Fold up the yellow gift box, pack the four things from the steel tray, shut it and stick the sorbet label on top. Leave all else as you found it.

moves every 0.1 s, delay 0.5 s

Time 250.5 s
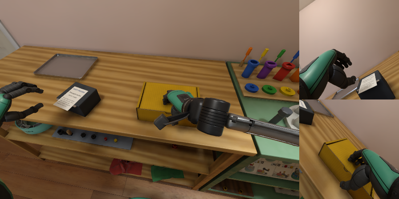C549 R516601321490597521477477595070t515506625i521588626m504593625r487588622l472590609e608564258 L410581321534550580480587454034t515478624i521428625m504428626r488428622l473426609e420594199 E509543

R543472525490502500500t500509500i500494500m500488500r500494500l500495500 L504529509e498503505
R543471525490502500500t500503500i500493500m500494500r500496500l500497500 L504517508e497502504
R539473523491501500500t500504500m500495500l500499500
R525482514494501500500t500503499i500496499m500499499 L500500500
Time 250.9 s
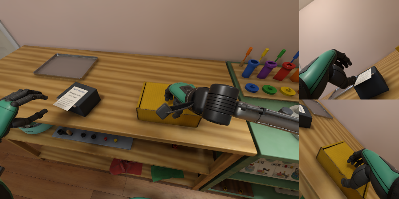C549 R520591324491598517478481596047t515516625i521578626m504580626r487576622l473577609e611557258 L411592320535549580480587455034t515478624i521428625m504428626r488428622l473426609e423596198 E509543

Rt500510498i500494499m500496499
R501499500t500502500i500499500m500499500
Ri500501500
hold
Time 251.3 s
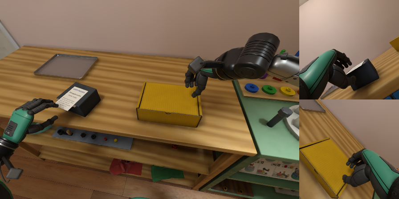C549 R538579333491600503481495598028t515525625i521568626m504568626r487567622l473569609e614548256 L412601323536550579480587454034t515478624i521428625m504428626r488428622l473426609e422596200 E509543

hold
hold
L499499499
hold
